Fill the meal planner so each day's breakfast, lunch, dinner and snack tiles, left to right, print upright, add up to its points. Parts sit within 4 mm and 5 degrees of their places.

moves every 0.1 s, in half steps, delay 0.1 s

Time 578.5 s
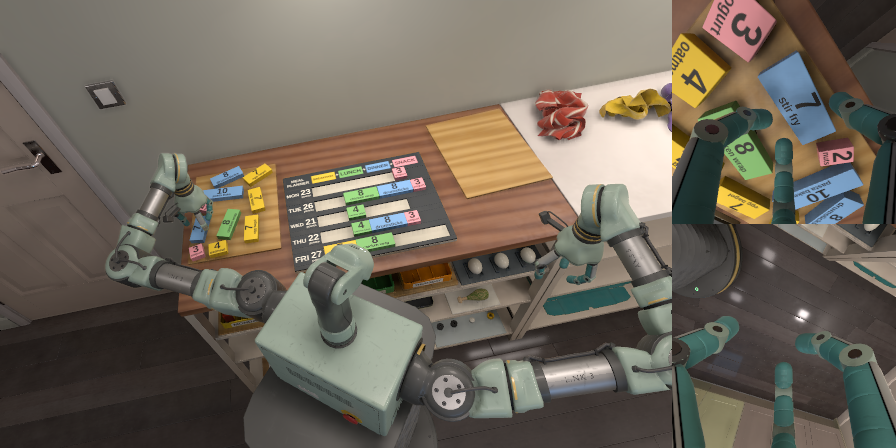C552 R607717375500600500600500510048t500446647i518511647m481510647e619680309 L367746451500600500400500501048t500554647i518490646m482490646e348706386

L500506496
L501514494
L501522494
L500522496
L499518497
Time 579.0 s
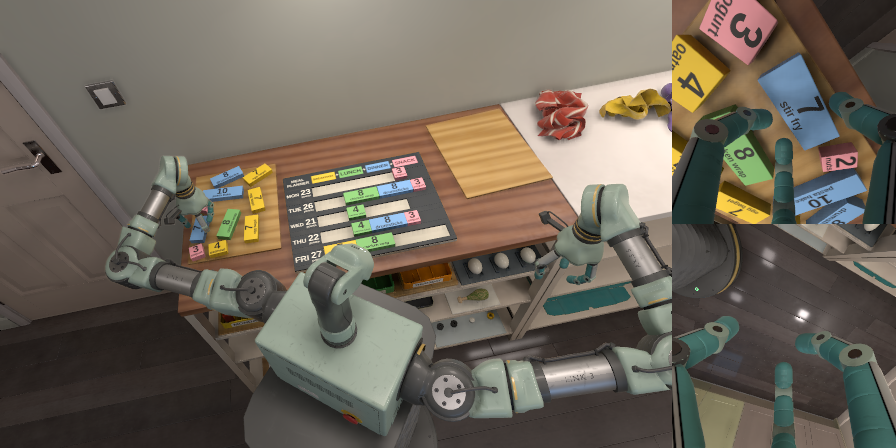C552 R607717375500600500600500510048t500446647i518511647m481510647e619680309 L367748450500600500400500501048t500554647i518490646m482490646e348707385

L499512497
hold
hold
hold
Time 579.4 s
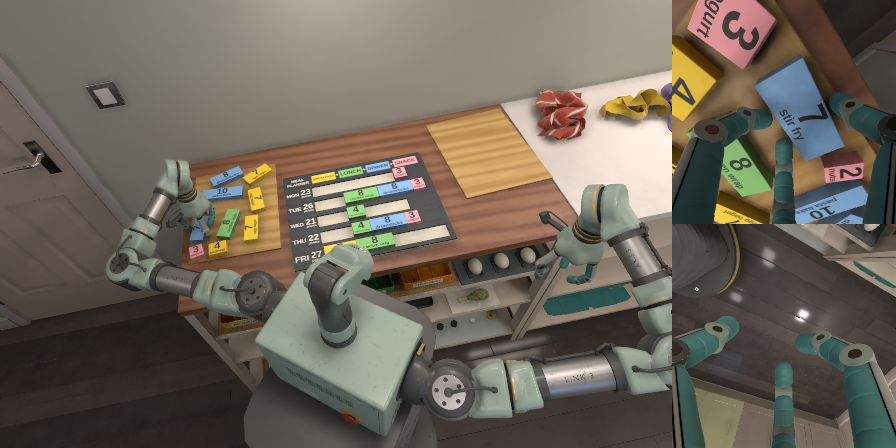C552 R607717375500600500600500510048t500446647i518511647m481510647e619680309 L367751450500600500400500501048t500554647i518490646m482490646e348708384

Lt500493500i492504500m508504500
hold
Li493504500m507504500
Lt500496500m505503500
Lt500494500i495504499m505505499
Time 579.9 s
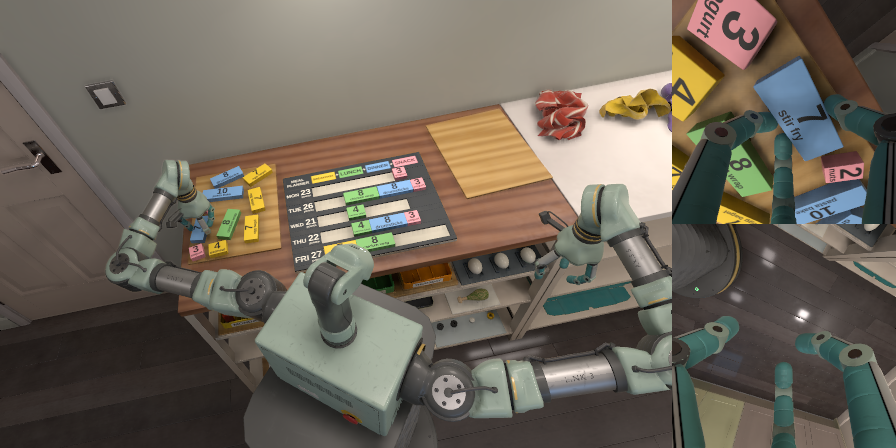C552 R607717375500600500600500510048t500446647i518511647m481510647e619680309 L367751450500600500400500501036t500549647i512492647m488492647e348708384

Lt500492499i494506498m507506498
Lt500491499i493507498m507508497
Lt500489498i494507496m507508495
Lt500488498i494508495m505508495
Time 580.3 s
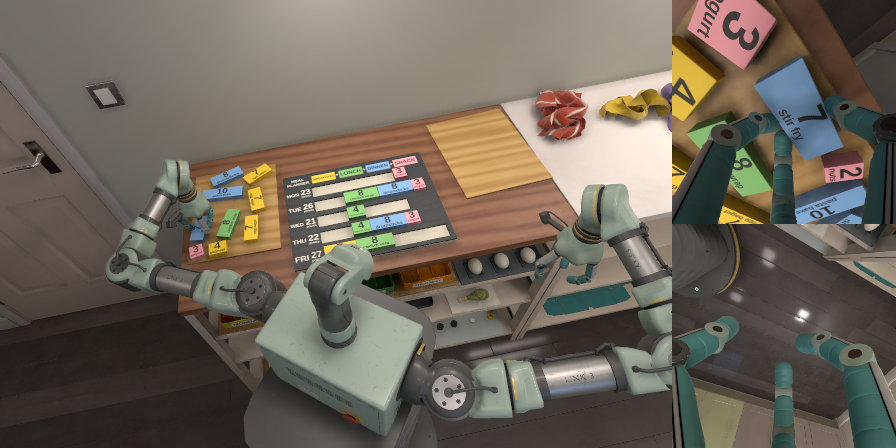C552 R607717375500600500600500510048t500446647i518511647m481510647e619680309 L367751450500600500400500501032t500549647i510493648m490493648e348708384

Lt500486497i496507495m502507496
hold
hold
L501488498
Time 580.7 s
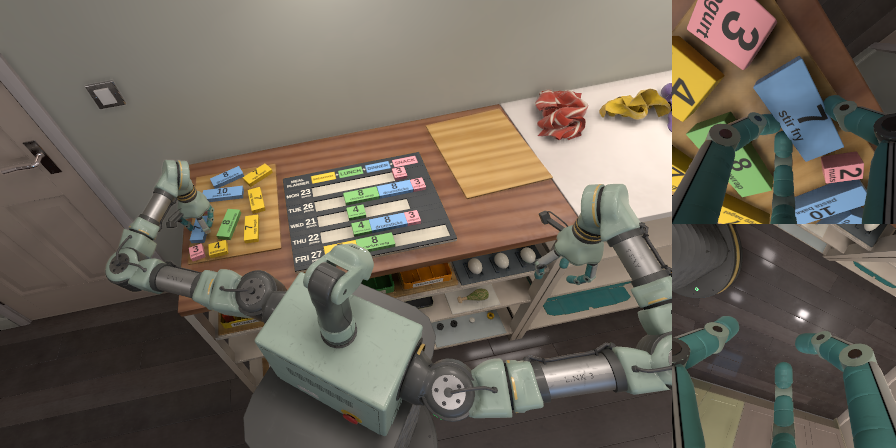C552 R607717375500600500600500510048t500446647i518511647m481510647e619680309 L367752450500600500400500501032t500548646i509493646m490493647e348708384

L501478498
L504466498500502500500
L509462496500504500500
L529460499500508500500
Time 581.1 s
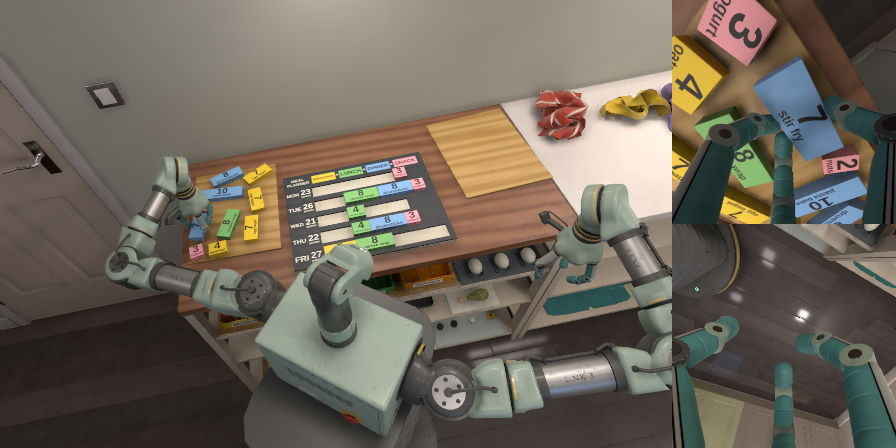C552 R607717375500600500600500510048t500446647i518511647m481510647e619680309 L367748450500600500400500502032t500548646i509493646m489493647e348707385

L554462500500514500500
L588470502500524500500
L612478501501532498500
L633486502499538497500
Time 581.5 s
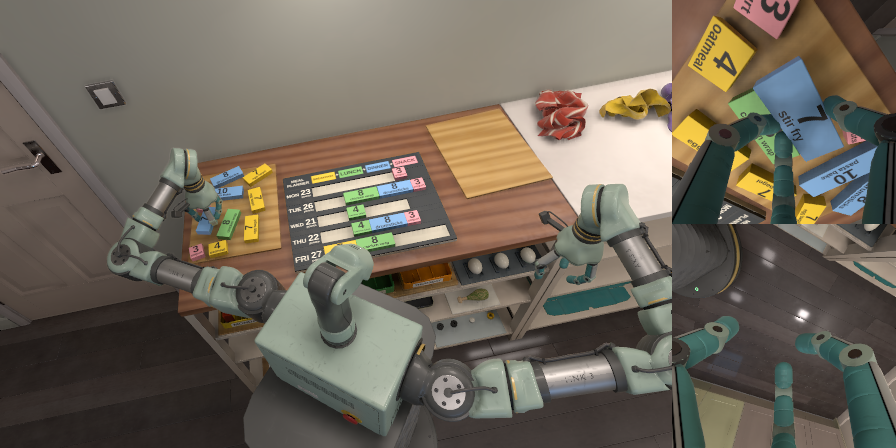C552 R607717375500600500600500510048t500446647i518511647m481510647e619680309 L379742451500600500401500513032t500548646i509493646m489493647e349704389

L640490502499540497500
L643494504499540497500
L643494504499540497500
L644496502498540496500
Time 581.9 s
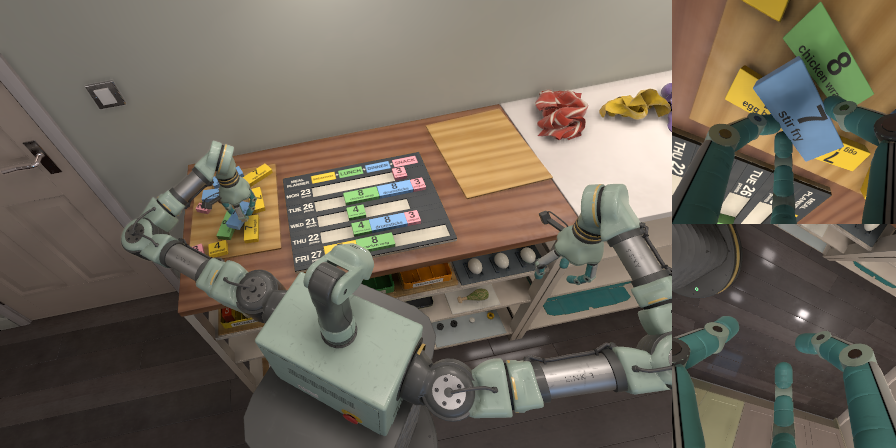C552 R607717375500600500600500510048t500446647i518511647m481510647e619680309 L405741452501600499408501538032t500548646i509493646m489493647e355701402

L643496501498540496500
L643498501498540496500
L642496503499540497500
L643496504499540497500
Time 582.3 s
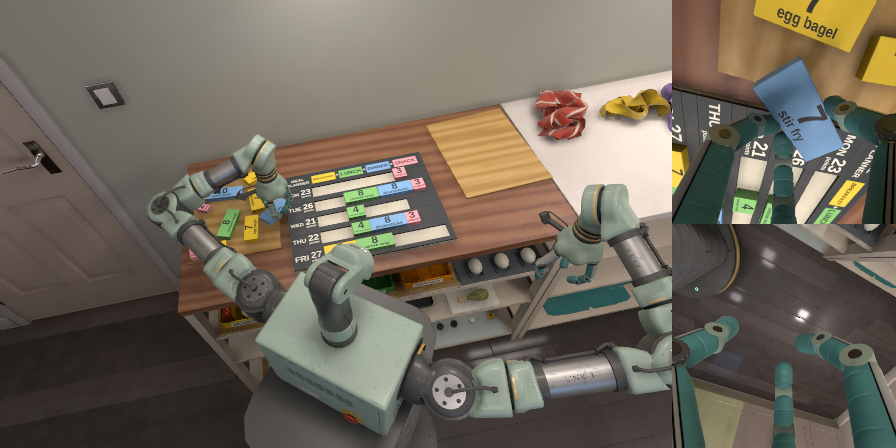C552 R607717375500600500600500510048t500446647i518511647m481510647e619680309 L429740452502600497419503558032t500548646i509493646m489493647e368697420

L643496504500540496500e609484583
L644498502498540496500
L642498503498540496500
L643500504499540497500
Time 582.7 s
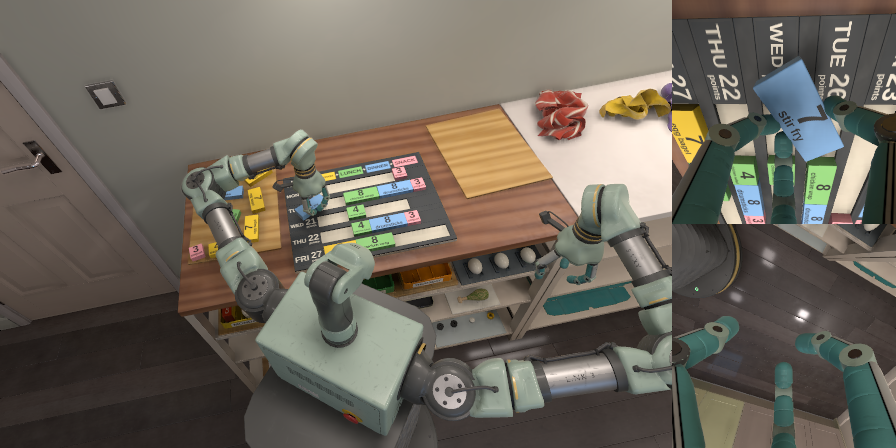C552 R607717375500600500600500510048t500446647i518511647m481510647e619680309 L457740453503600496437505578032t500548646i509493646m489493647e388694437

L642502503499540497500
L642504503498540499500
L637506502498540499500
L626508502499536497500
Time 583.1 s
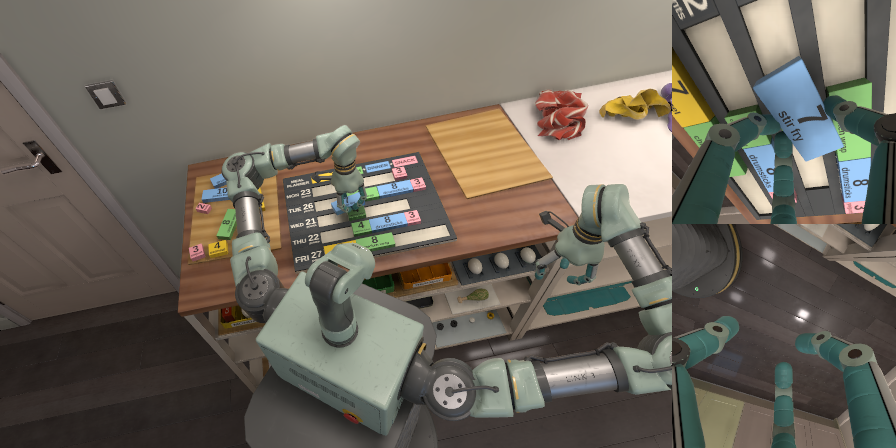C552 R608717375500600500600500510048t500446647i518511647m481510647e619680309 L487741454502600493463507593032t500548646i509493646m489493647e414693447

L605510501499530497500
L573508500499520497500
L544504501501514498500
L521500501
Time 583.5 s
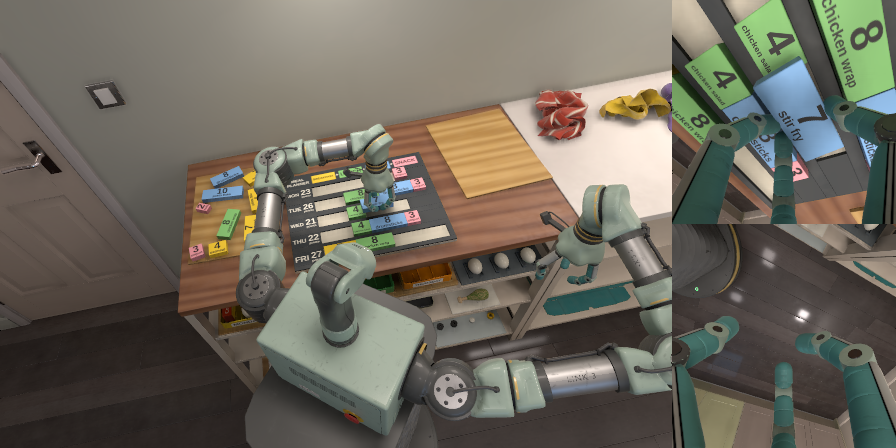C552 R608717375500600500600500510048t500446647i518511647m481510647e619680309 L506744455501600492480509598032t500548646i509493646m489493647e435692449

hold
hold
hold
hold
hold
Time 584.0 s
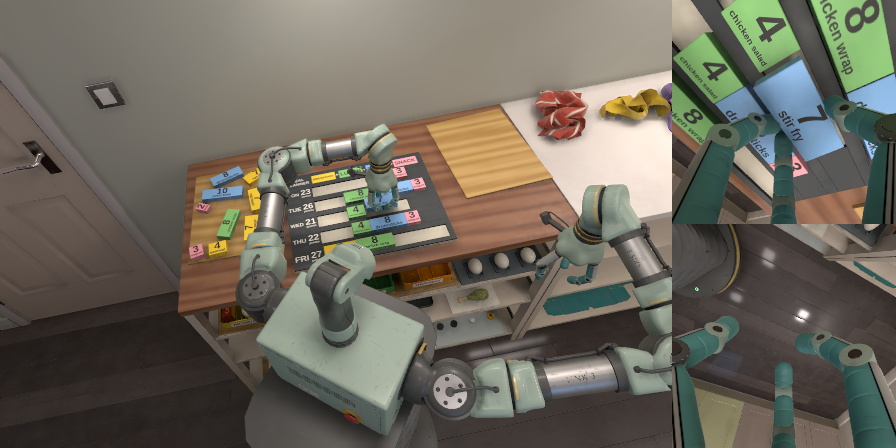C552 R608717375500600500600500510048t500446647i518511647m481510647e619680309 L508744455501600492482508598032t500548646i509493646m489493647e438692449

L493498500
hold
hold
hold
L499506497501500498500
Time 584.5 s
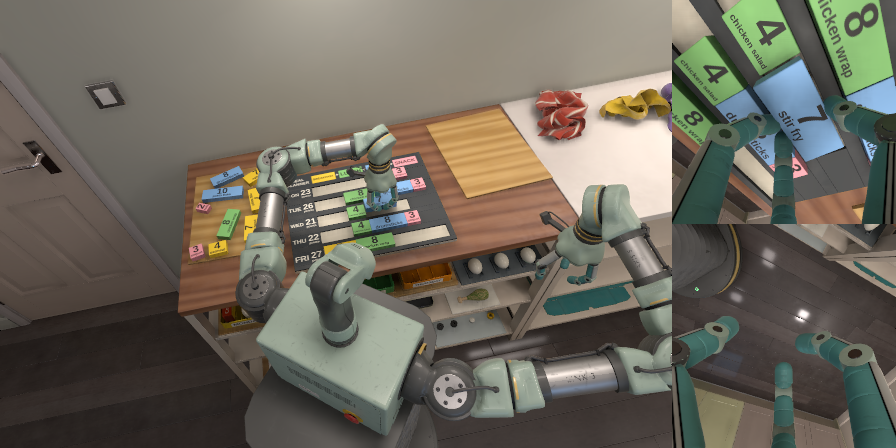C552 R608717375500600500600500510048t500446647i518511647m481510647e619680309 L507744455501600492482508598032t500548646i509493646m489493647e437692449

L499514497504500498500
L499520497
L498520499
L497518498
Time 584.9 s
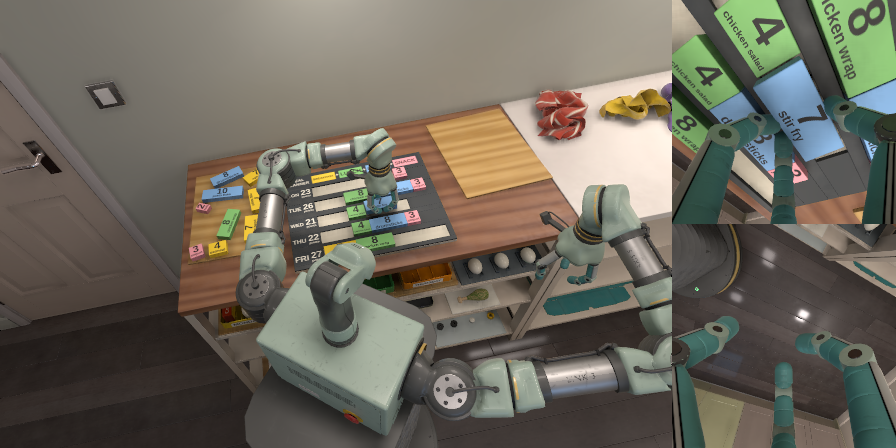C552 R608717375500600500600500510048t500446647i518511647m481510647e619680309 L508747455502600494482507598032t500548646i509493646m489493647e436694450

L497514498
L497508501
L498504503
L498502503504500500500
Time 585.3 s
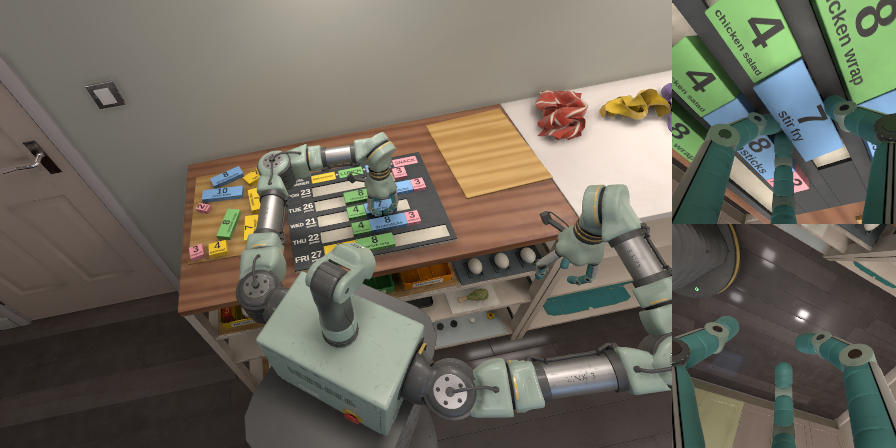C552 R608717375500600500600500510048t500446647i518511647m481510647e619680309 L508750455502600494482507598032t500548646i509493646m489493647e436696450

L498502499509500501500
L498500496511500502500
L498500496509500501500
L498500496
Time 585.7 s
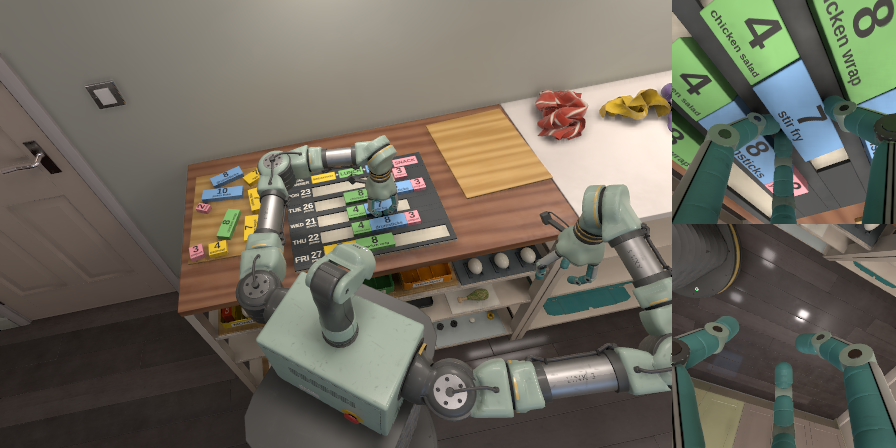C552 R608717375500600500600500510048t500446647i518511647m481510647e619680309 L508751455502600499482502598032t500548646i509493646m489493647e436696450

hold
hold
hold
Lt500508500i507496500m492496500
Lt500513499i507496499m493496499
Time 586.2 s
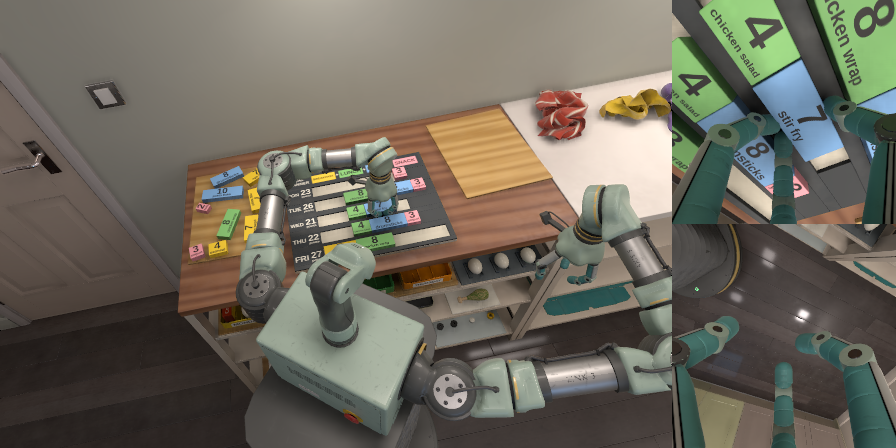C552 R608717375500600500600500510048t500446647i518511647m481510647e619680309 L508751455502600500482500598032t500548646i509493646m489493647e436696450

Lt500516499i507496499m493496499
Lt500507500i508495500m494496500
Lt500500501i504498501m498499501
Lt500495501i502499501m500500501
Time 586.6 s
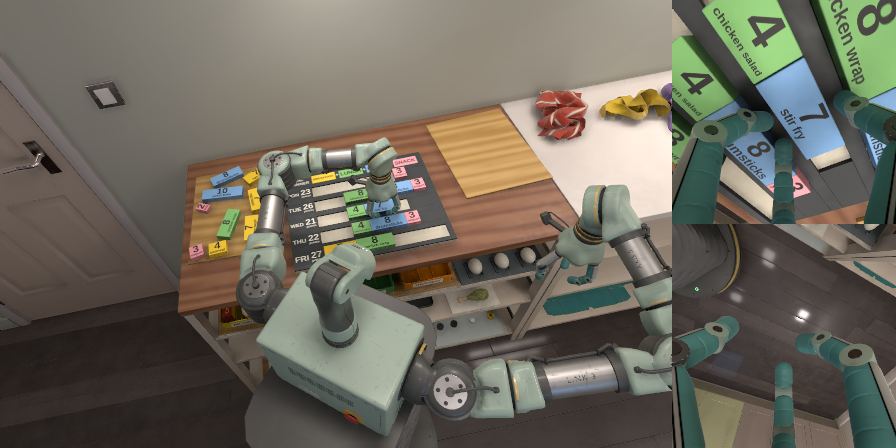C552 R608717375500600500600500510048t500446647i518511647m481510647e619680309 L508751455501600500482500598051t500558646i517489645m482489646e436696450

Lt500492501i500501502
Lt500492500i499501501
Lt500499500
Lt500503500
